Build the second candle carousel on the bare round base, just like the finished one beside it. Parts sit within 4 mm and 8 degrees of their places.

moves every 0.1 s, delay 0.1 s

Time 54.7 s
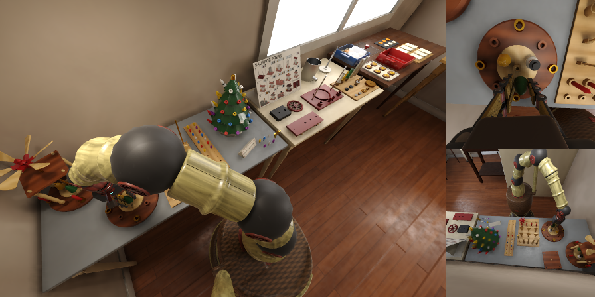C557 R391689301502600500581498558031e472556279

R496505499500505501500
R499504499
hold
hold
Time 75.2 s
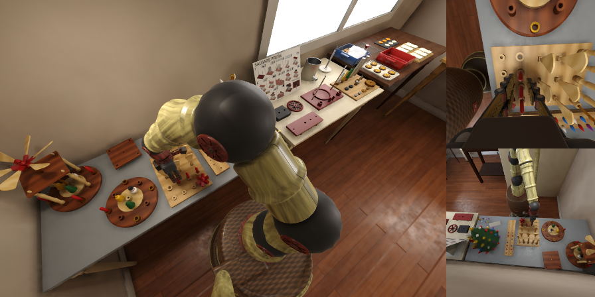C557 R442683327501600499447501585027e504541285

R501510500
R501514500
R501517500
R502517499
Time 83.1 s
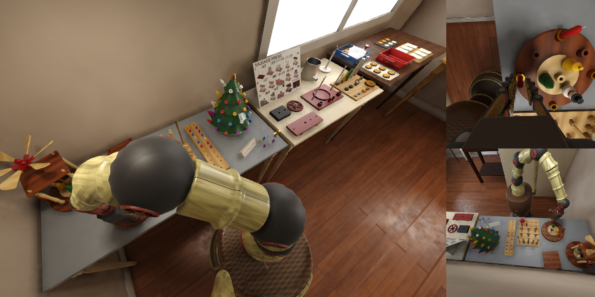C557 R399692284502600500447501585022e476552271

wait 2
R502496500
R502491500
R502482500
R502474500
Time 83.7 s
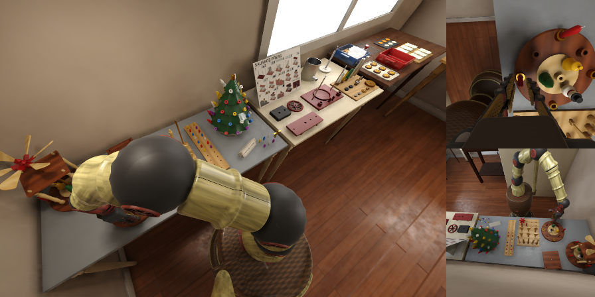C557 R400691284502600500447501585027e477552271

R506468504
R512467510
R520471519
R529479526
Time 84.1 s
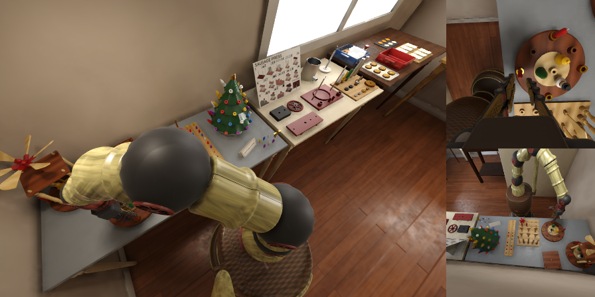C557 R401681285502600500447501585027e484547271

R537490534
R543498539501500500500
R546502542
R545502542
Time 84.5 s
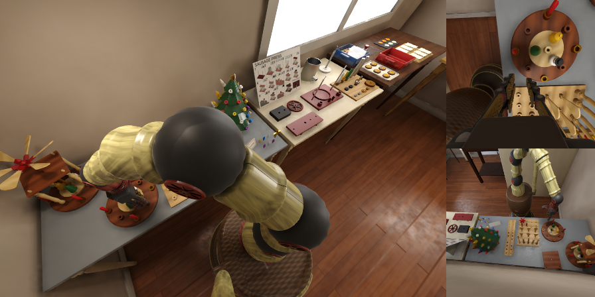C557 R415675298501600500447501585027e495541275

R545502543
R546503543
R547503543
R546504542
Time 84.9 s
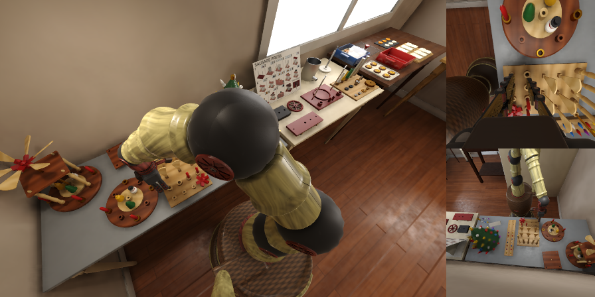C557 R433676315501600499447501585027e504539279

R541506538
R534509532
R524510523
R516509515
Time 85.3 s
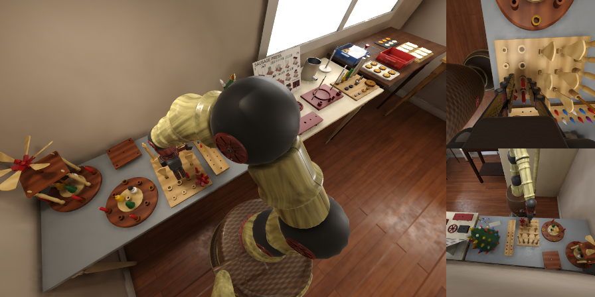C557 R448678329500600499447501585027e509539283

R509507507
R504505503
R501503500
hold
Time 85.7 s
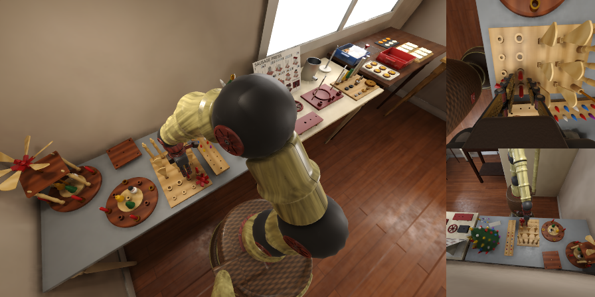C557 R453682334501600500447501585027e509540286

hold
hold
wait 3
R502500499
R502503499500501500500
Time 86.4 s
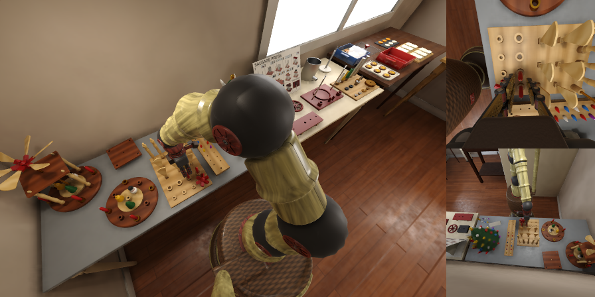C557 R453683335501600500447501585027e509540286

R501509499
R501515500
R501518500
R502517499
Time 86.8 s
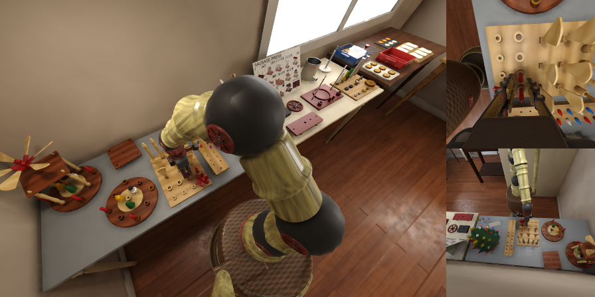C557 R453687335501600500448501585027e507541288

R501512499501500500500
R501507499
R501502500
hold
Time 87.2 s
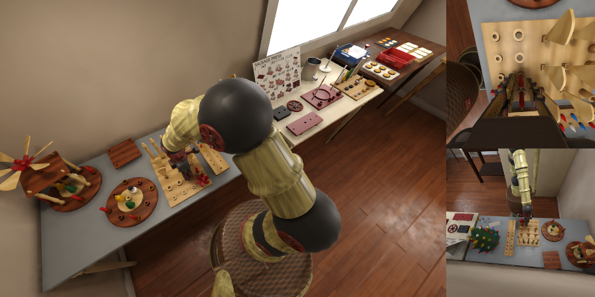C557 R453693334502600501448501585027e504544290

hold
R501499499500500500472
hold
hold
R501498500
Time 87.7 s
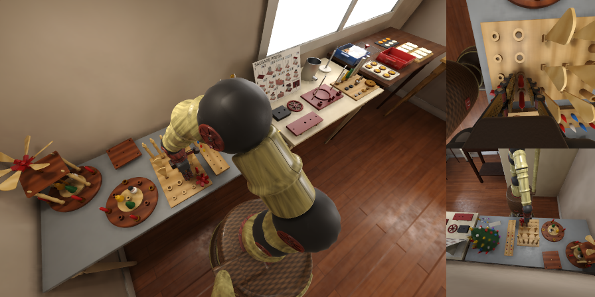C557 R453694334502600501448501585027e504544290

hold
hold
hold
hold
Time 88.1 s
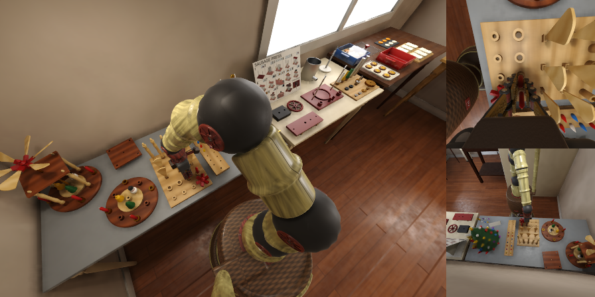C557 R453694334502600501448501585012e504544290

hold
hold
R501494499
R501488499
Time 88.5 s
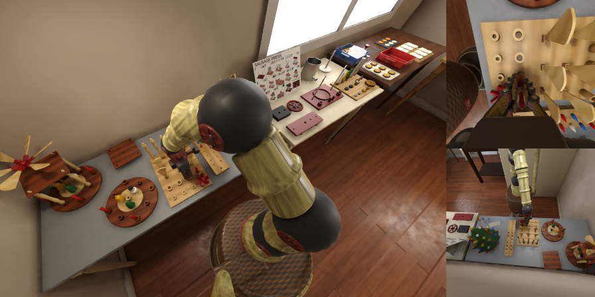C557 R453694334502600501448501585011e504544290

R501478500
R501469500
R501457499
R501449499
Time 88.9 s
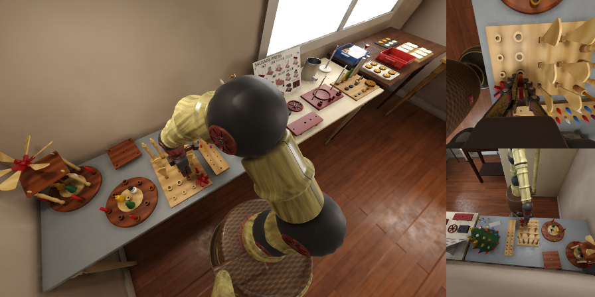C557 R453686334502600501448500585011e508541287

R500445499
R496448499
R486457498
R475469497
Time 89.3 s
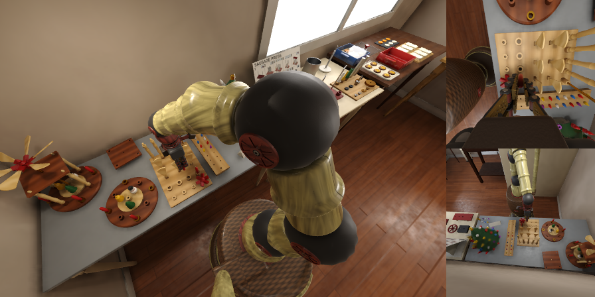C557 R452664334501600501448500585011e516535279

R462485496
R452496495
R444506493
R440509493
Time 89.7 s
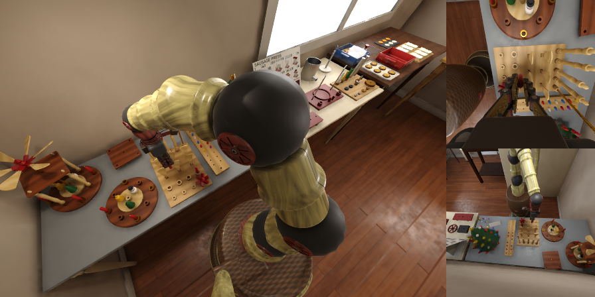C557 R435658333503600501448501585011e510535280

R439511493
R440511493499500502500
R440511492
R439511493
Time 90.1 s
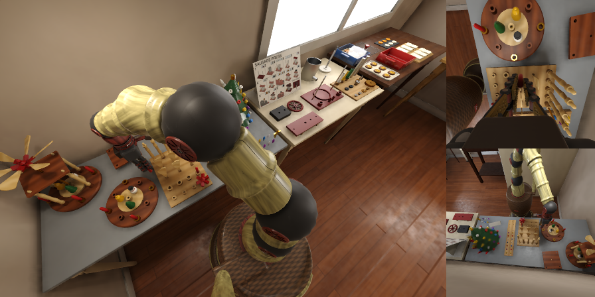C557 R411663330503600500448502585011e493543286

R439511493
R440512493
R443515493
R449519494
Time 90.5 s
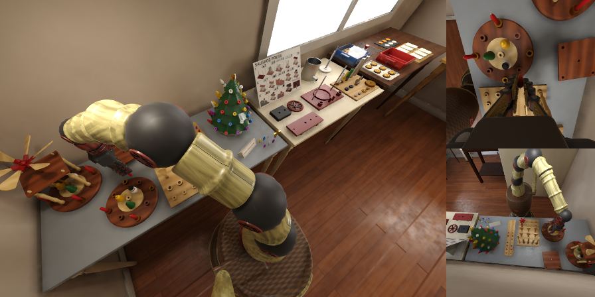C557 R386669328503600500448502585011e475554289

R459524495
R470527497
R483527498
R493524499
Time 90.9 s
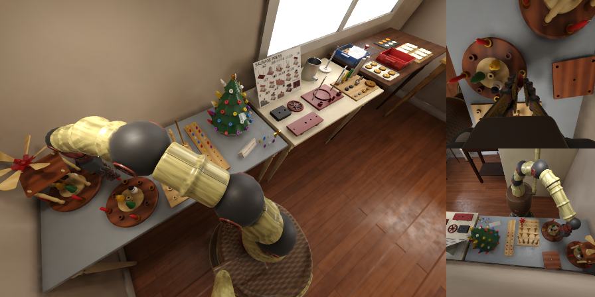C557 R372678326503600500448502585011e461567291

R499517500
R501509500
R501503500
hold
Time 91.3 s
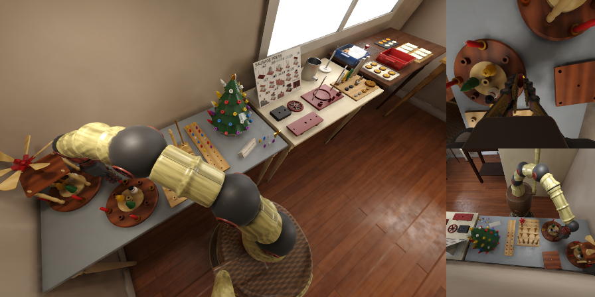C557 R369686326502600500448501585011e458571292

hold
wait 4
R503498500
R504498501
R506498501
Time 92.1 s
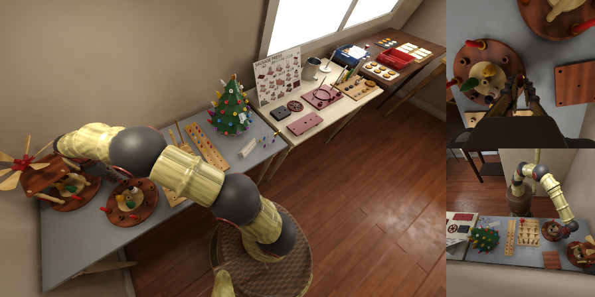C557 R370686327502600500448501585011e458571292

R506498502
R506499502
R506499502
R505500501
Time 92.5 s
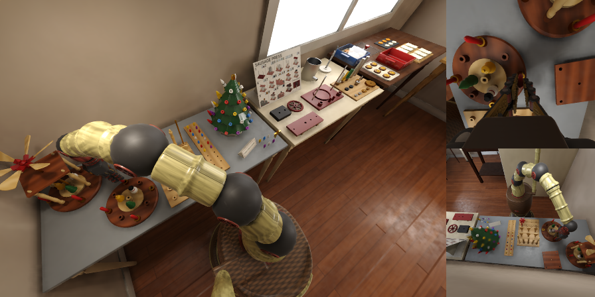C557 R371686328502600500448501585011e459570293

R503500500
R502502500
R501503499
R501503499
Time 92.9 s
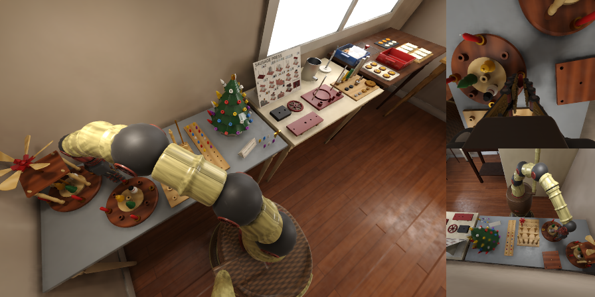C557 R372688328502600500448501585011e459570293

R501502499
R502502500
R502504500
R502504500
